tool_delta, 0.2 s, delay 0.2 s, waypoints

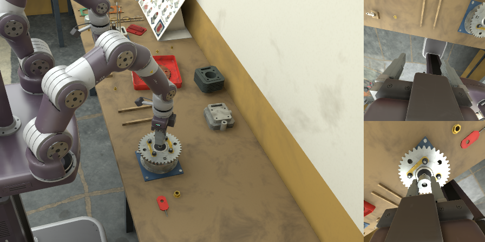R 14 1059 1014, 0 100 0, -23 0 -97, 33. L -213 888 1225, 0 100 1, 32 1 -95, 94. Base. Camera 1199, 6 69 72, 100 -9 0

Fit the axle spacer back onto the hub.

R500500509500500500490 L500500500499499499500 B500501500
